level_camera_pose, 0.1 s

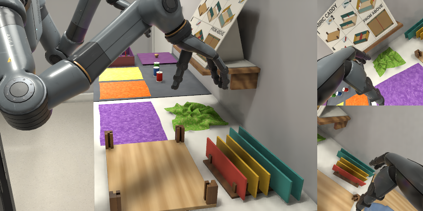R 101 272 805, 0 100 0, 97 0 25, 96, tips 17 -13 122, 29 106 123, 6 107 125, -18 107 121. L -99 234 1269, 0 100 0, -97 0 -24, 96, tips 17 13 122, 29 -106 123, 6 -107 125, -18 -107 121. Base. Camera 1416, 0 38 92, 100 0 0
R525568451500600500597500525096t500500500i500500500m500500500r500500500 L475558567500600500403500476096t500500500i500500500m500500500r500500500 B500500500

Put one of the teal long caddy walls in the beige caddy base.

B539500513
